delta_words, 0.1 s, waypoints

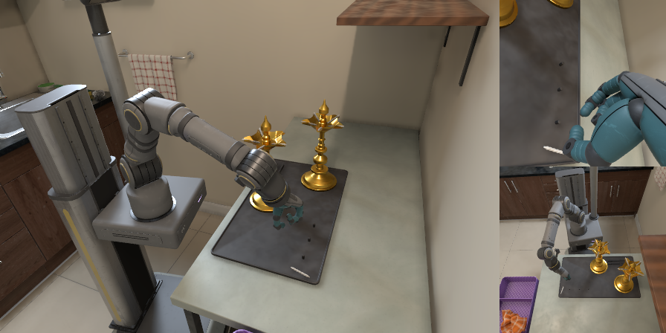R 59 540 561, -9 99 -12, 84 14 53, 6, tips 14 26 90, 15 53 92, 6 37 62. Base. Camera 660, -3 54 84, 100 6 0

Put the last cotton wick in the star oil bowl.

R right 16 down 79 near 35 tipaway 1 ccw 19 tipleft 3 open 1t500500500i500500500m500500500 B500500500
